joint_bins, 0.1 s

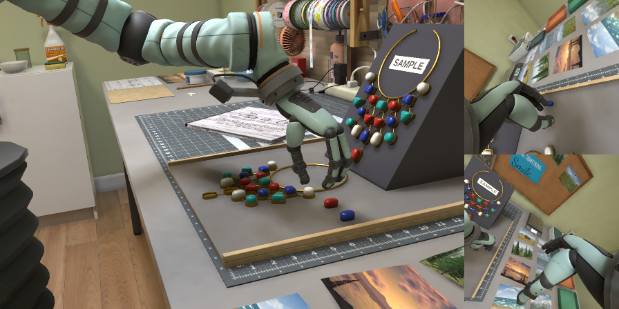R joints 124 34 -89 104 -129 94 -109, 464 56 325, 0 0 -100, 100 0 0, 81, tips 13 -10 103, 18 89 104, 3 90 105. L joints 40 52 -42 104 64 -67 42, 523 190 63, 1 0 -100, -88 47 0, 20, tips 12 -23 104, 18 -56 105, 3 -55 105. Torso joints 231. Camera 485 -395 286, -11 95 -30, 99 10 -7

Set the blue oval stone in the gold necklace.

128 128 128 128 128 128 128 255 128 128 128 128 128 128 128 128 128 132 127 126 120 140 134 105 64 128 128 128 128 128 128 128 128 128 128
